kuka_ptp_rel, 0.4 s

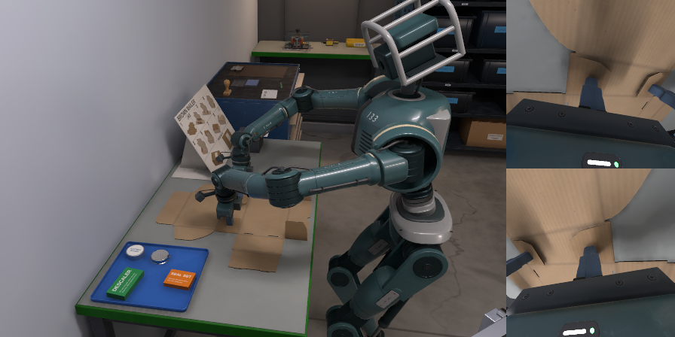R joints 81 23 -103 71 -81 61 -135, 540 -75 20, 0 26 -97, 0 -97 -26, 0. L joints 83 24 -105 71 -79 60 -136, 541 87 20, 0 -25 -97, 0 -97 25, 0. Torso joints 386. Base. Camera 251 1232 863, 16 -86 -48, -98 -17 -1

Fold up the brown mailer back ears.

R: PTP_REL {A1 9.26, A2 2.82, A3 -0.49, A4 6.37, A5 2.22, A6 7.32, A7 4.11}
L: PTP_REL {A1 8.46, A2 2.82, A3 1.00, A4 6.10, A5 1.03, A6 8.48, A7 4.21}
L: GRIP(0.3)
